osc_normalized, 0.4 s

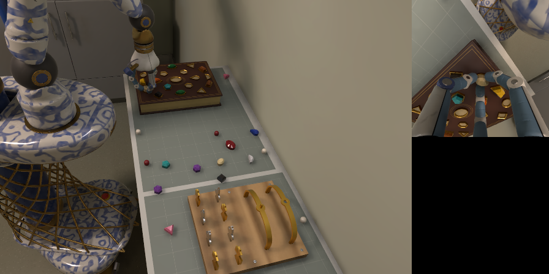R 314 182 70, -1 0 -100, -63 78 1, 17, tips 0 -15 146, 16 9 146, -14 8 147. Base. Camera 545 -653 711, -1 70 -72, 99 8 7

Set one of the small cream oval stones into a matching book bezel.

[-0.006, 0.000, -0.018, 0.000, 0.000, 0.000, 0.98, 0.000, 0.000, 0.000, 0.000, 0.000, 0.000, 0.000, 0.000, 0.000, 0.000, 0.000, 0.000]
